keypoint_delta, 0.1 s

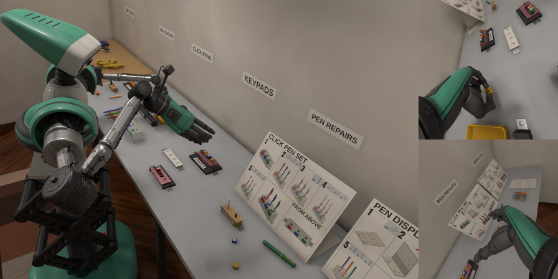R -4 511 884, 50 59 64, 67 20 -71, 96, tips 15 -12 123, 21 106 124, 4 106 125, -13 107 122, -28 104 102. L -174 846 1475, -1 100 2, -76 -2 65, 5, tips 18 -32 107, 18 -60 108, 7 -45 63, -10 -42 56, -22 -41 51. Base. Camera 919, 3 54 84, 100 -6 0

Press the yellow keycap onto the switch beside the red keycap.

R500500500 L500496441510501499493501498t499496497i501507496m500500500r500499500l500500500 B500500500
